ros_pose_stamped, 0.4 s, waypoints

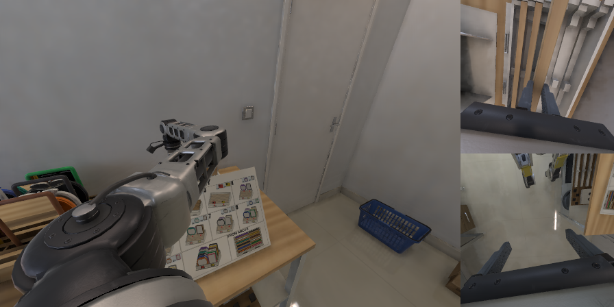R 324 -109 404, 0 0 -100, 0 100 0, 110. L 236 707 189, -2 0 -100, 21 98 -1, 18. Base. Head 55 25. Camera 93 76 563, 52 74 -42, 82 -57 0
right_pose: {position: {x: 0.3240, y: -0.1093, z: 0.4041}, orientation: {x: 0.000, y: 1.000, z: 0.001, w: 0.000}}
right_gripper: {position: 0.1100}
left_pose: {position: {x: 0.2357, y: 0.7071, z: 0.1895}, orientation: {x: -0.105, y: -0.994, z: 0.002, w: 0.008}}
left_gripper: {position: 0.0176}
base: {forward: 0.0000, left: 0.0000, turn_left: 0.000}
head: {pan: 0.961, tilt: 0.436}

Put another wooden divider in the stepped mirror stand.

right_pose: {position: {x: 0.3238, y: -0.1096, z: 0.4041}, orientation: {x: 0.000, y: 1.000, z: 0.001, w: 0.000}}
left_pose: {position: {x: 0.2526, y: 0.7116, z: 0.1726}, orientation: {x: -0.086, y: -0.996, z: -0.001, w: 0.006}}
left_gripper: {position: 0.0000}
